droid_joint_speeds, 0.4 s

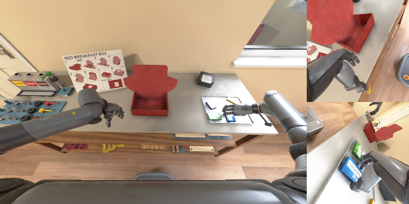R joints 22 61 -19 49 114 -72 -124, 525 -540 23, 38 0 -93, 15 99 6, 53, tips 17 13 123, 27 82 125, 6 83 125, -15 79 121. L joints 20 79 -45 137 54 -64 34, 419 216 127, -26 16 -95, -83 47 31, 69, tips 17 -4 124, 27 -90 125, 6 -90 125, -16 -90 121. Torso joints 721. Base. Head 0 52. Camera 125 0 669, 62 0 -79, 0 -100 0

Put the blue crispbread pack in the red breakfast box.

[-0.04, 0.04, 0.02, 0.09, 0.01, 0.01, 0.05, 0.63, 0.002, 0.021, -0.002, -0.003, -0.013, 0.000, 0.000, -0.008, 0.000, 0.001, -0.004, 0.000, 0.00, 0.00, 0.00, 0.00, 0.00, 0.00, 0.00, 0.28, 0.000, 0.000, 0.000, 0.000, 0.000, 0.000, 0.000, 0.000, 0.000, 0.000, 0.000, 0.000, 0.000, 0.000, 0.000, 0.000, 0.00, 0.00]
